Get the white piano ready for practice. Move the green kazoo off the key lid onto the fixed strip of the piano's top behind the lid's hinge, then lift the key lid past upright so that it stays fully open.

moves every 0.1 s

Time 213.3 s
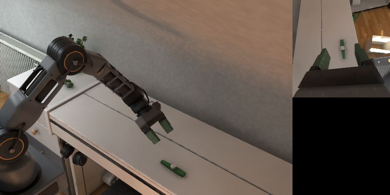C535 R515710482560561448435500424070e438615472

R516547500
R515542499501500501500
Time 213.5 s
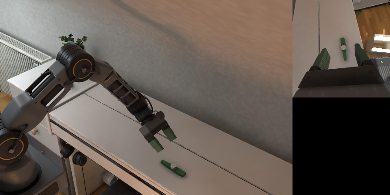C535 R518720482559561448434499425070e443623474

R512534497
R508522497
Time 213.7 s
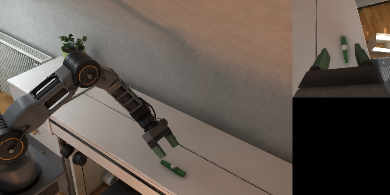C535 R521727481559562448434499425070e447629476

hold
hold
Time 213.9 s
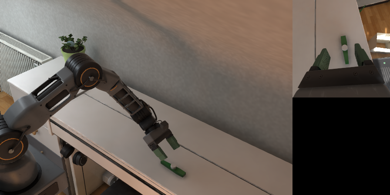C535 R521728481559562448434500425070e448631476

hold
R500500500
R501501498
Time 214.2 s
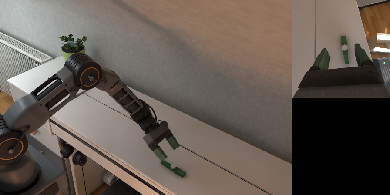C535 R521728481559562448434500424070e448631476

R505503492
R510506486500500500491
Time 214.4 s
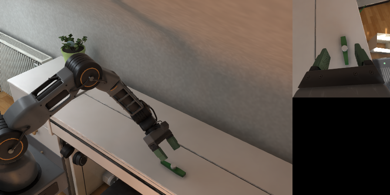C535 R522728480559562448434500424070e449631475

R512512484500499500500
R512518486
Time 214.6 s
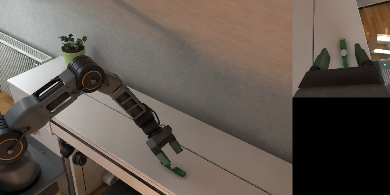C535 R525731476559562449435500424070e451633473

R509520490
R506519494
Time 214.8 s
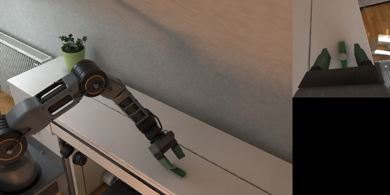C535 R527735474560562449435499424063e453637473

R503515497500500499491
R501511498
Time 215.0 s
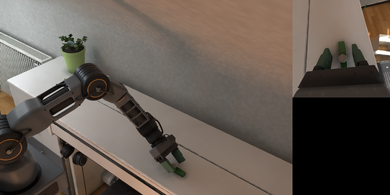C535 R528739473560561449435500424054e454640473

R500505500500500500491
hold
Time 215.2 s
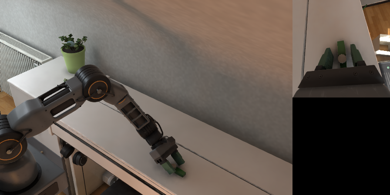C535 R528740473560561448435500424045e455641473

R500500500500499500491
hold
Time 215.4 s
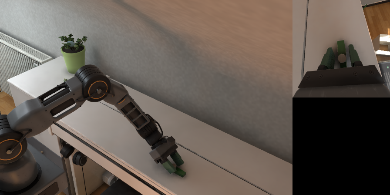C535 R528740473560561449435500424037e455641473

R500499500500500500491
hold
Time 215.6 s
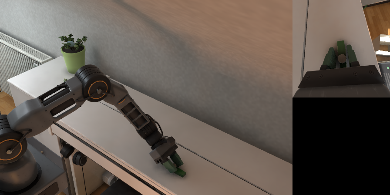C535 R528740473560561449435500424028e455640473

R500500500500500500491
hold
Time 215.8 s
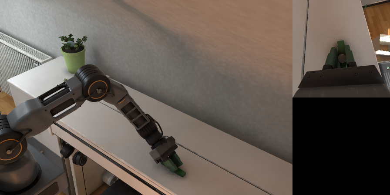C535 R528740473560561449435500424022e455640473

R500500500500500500492
hold
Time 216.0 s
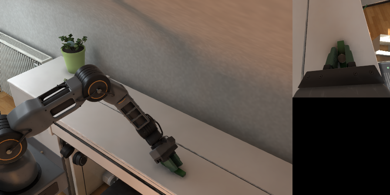C535 R528740473560561449435500424022e455640473

R500500500500500500492
R500498501
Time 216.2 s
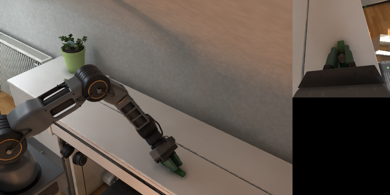C535 R528740473560561449435500424021e455640473

R499489506
R497479514500498500500
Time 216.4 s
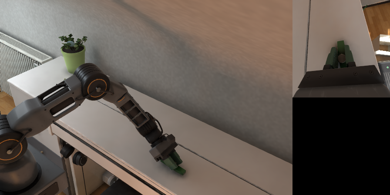C535 R527737475560561449436500423021e454639473

R494476528500494500500
R492480541500489500500
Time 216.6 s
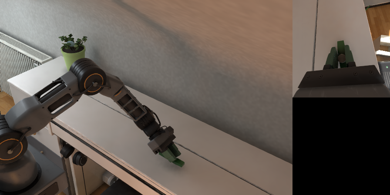C535 R526732482563561453440500420021e451635475

R491485549500486500500
R491489551500484500500
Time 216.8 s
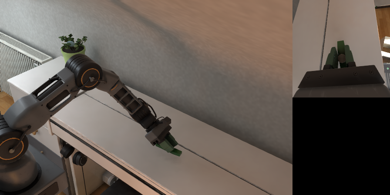C535 R524729493568561460450500414021e448633478

R491493552500483500500
R491495551500482500500
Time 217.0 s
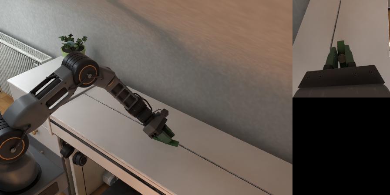C535 R522728504573561469461500408021e445633481

R491496550501482500500
R491498548501482500500
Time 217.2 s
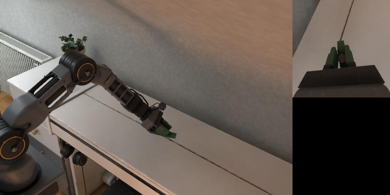C535 R520727514576561479474500403021e442632484

R491499548500481500500
R491500548500481500500
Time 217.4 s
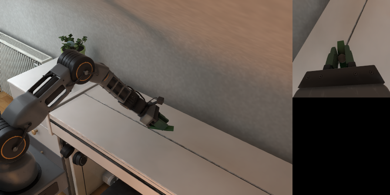C535 R518727525578561490488500401021e440633487

R490501549500482500500
R490502550500482500500
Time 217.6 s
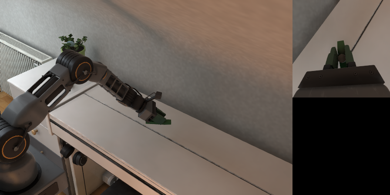C535 R516727535579561500501500400021e438635489

R489504551500482500500
R488506552500482500500
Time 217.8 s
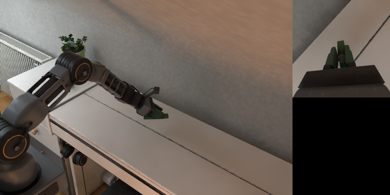C535 R513728546578561511514499401021e437637492

R489508553501483500500
R489511551501486500500
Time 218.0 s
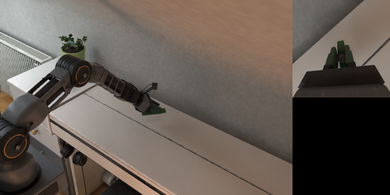C535 R511730558576561520526500403021e436642495

R491515542500490500500
R493518532500494500500
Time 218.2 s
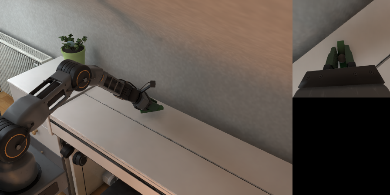C535 R509734566575562525532499405021e435648498

R496518520
R498516510500499500500
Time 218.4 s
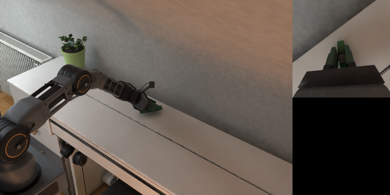C535 R508737570574562526533500406021e434654500

R500511503
R500507501
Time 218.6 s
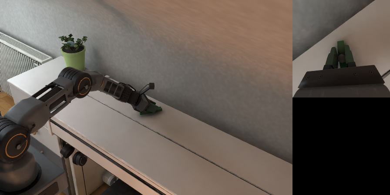C535 R508739571574562526534500406021e434657501

R500504500
hold
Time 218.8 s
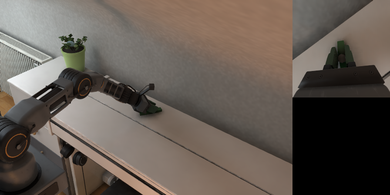C535 R508740571574562526533500406021e434658501

hold
R501500500500500500520
hold
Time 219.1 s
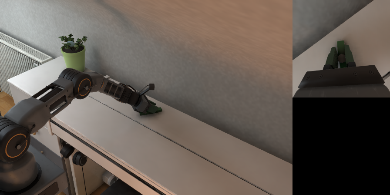C535 R508740571574562526534500406021e434658501

hold
hold
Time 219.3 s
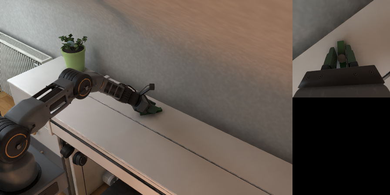C535 R508740571574562526534500406033e434658501

hold
hold
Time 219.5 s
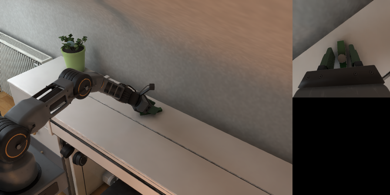C535 R508740571574562526534500406041e434658501

R498497499501500500504
R493488497
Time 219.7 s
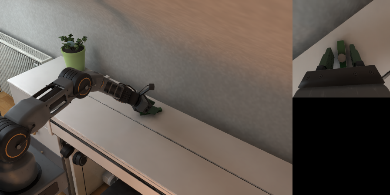C535 R508739570574561527533500406045e434658501

R485479494
R474476489500499500500
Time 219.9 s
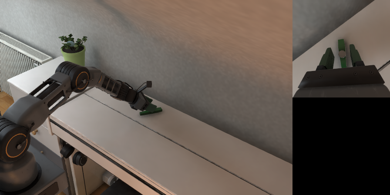C535 R504734569574561527534501406045e433651500

R465477484500497500491
R458481481500495500500
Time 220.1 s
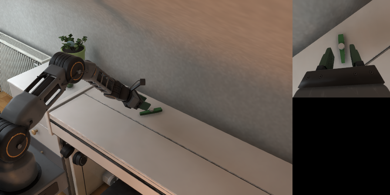C535 R496729565574561529537501407045e429641499

R455486479500494500500
R453490478500493500500
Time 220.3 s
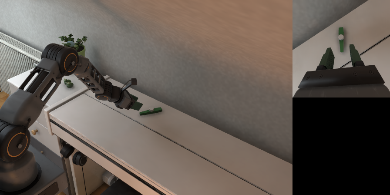C535 R486726561572561533541501409040e425632497

R453493479500492500500
R452496479500491499491
